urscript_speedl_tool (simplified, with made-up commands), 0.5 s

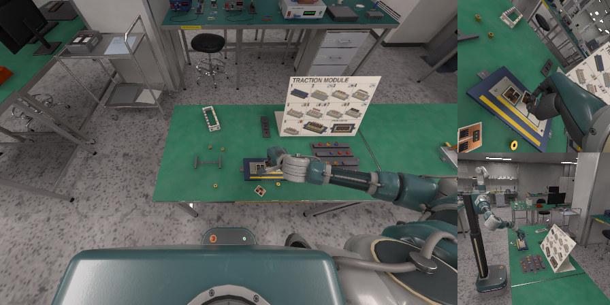R 187 623 300, 8 100 5, -17 -4 98, 0, tips 15 34 124, 16 56 125, 7 44 71, -10 41 63, -21 39 57. Base. Head 0 60. Camera 690, 0 87 50, 100 0 0

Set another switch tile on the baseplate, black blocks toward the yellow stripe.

speedl(in_tool([-0.008, -0.020, 0.028, 0.04, -0.01, 0.30]), a=5)
rq_move(255)
set_thumb([0.000, 0.000, 0.000])
set_index([0.000, 0.000, 0.000])
set_middle([0.000, 0.000, 0.000])
set_ring([0.000, 0.000, 0.000])
set_little([0.000, 0.000, 0.000])
set_base([0.000, 0.000, 0.000])
set_head([0.00, 0.00])
